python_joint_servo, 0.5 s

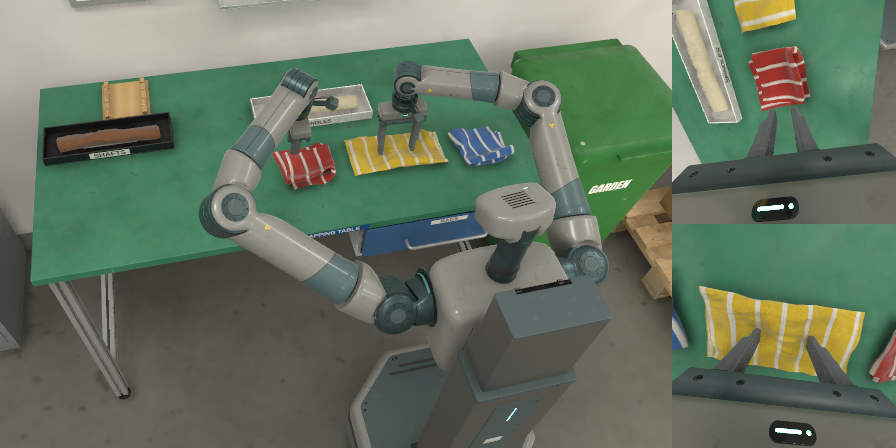R joints 115 6 -98 78 -65 90 -108, 609 54 890, 1 -1 -100, 3 100 -1, 83. L joints 147 54 -122 102 -66 89 -48, 564 367 1010, 26 0 -97, -97 0 -26, 26. Torso joints 444. Base. Camera -574 588 2195, 58 -18 -80, -24 -97 5
right.servo_j([2.007, 0.107, -1.713, 1.364, -1.141, 1.575, -1.887])
right.gripper.move(0.083)
left.servo_j([2.574, 0.935, -2.123, 1.787, -1.155, 1.556, -0.841])
left.gripper.move(0.026)
torso.move(0.444)
base.move(0.000, 0.000, 0.000)

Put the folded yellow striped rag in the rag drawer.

right.servo_j([1.990, 0.111, -1.722, 1.384, -1.155, 1.554, -1.876])
